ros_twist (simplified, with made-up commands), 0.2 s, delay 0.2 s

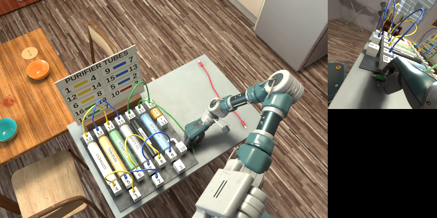R 291 -347 818, -7 27 -96, 64 75 16, 10, tips 15 28 124, 15 64 125, 6 43 74, -10 40 66, -22 39 60. Base. Camera 131 190 2092, 25 -43 -87, -87 -49 -1

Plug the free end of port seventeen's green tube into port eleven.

twist: {linear: {x: 0.001, y: 0.000, z: 0.002}, angular: {x: 0.02, y: 0.01, z: 0.00}}
gripper: {position: 0.000}
thumb: {thumb_x: 0.006, thumb_y: 0.083, thumb_z: -0.031}
index: {index_x: 0.016, index_y: -0.075, index_z: -0.032}
middle: {middle_x: 0.001, middle_y: 0.000, middle_z: -0.014}
ring: {ring_x: 0.000, ring_y: 0.000, ring_z: -0.010}
little: {little_x: 0.000, little_y: 0.000, little_z: -0.010}
cmd_vel: {linear: {x: 0.000, y: 0.000}, angular: {z: 0.00}}
